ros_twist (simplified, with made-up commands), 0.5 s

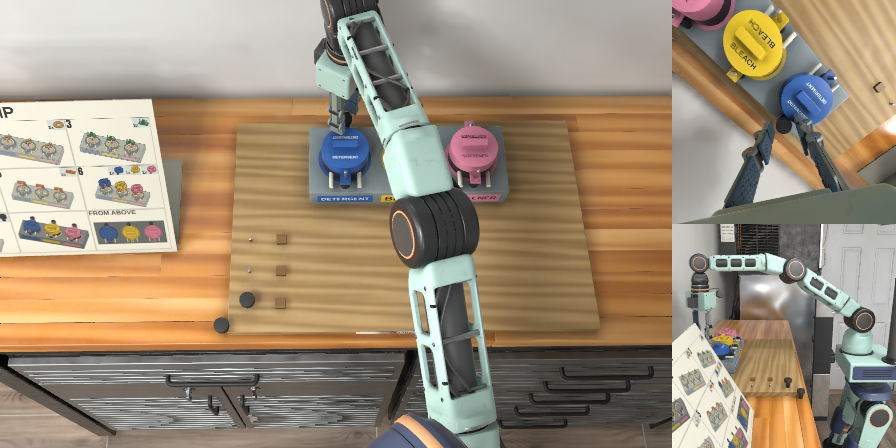R 664 153 132, 0 0 -100, -87 50 0, 37. Base. Camera -56 187 1239, 42 -1 -91, -1 -100 1

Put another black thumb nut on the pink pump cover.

twist: {linear: {x: -0.015, y: 0.009, z: 0.042}, angular: {x: 0.00, y: 0.00, z: 0.14}}
gripper: {position: 0.036}
cmd_vel: {linear: {x: 0.000, y: 0.000}, angular: {z: 0.000}}
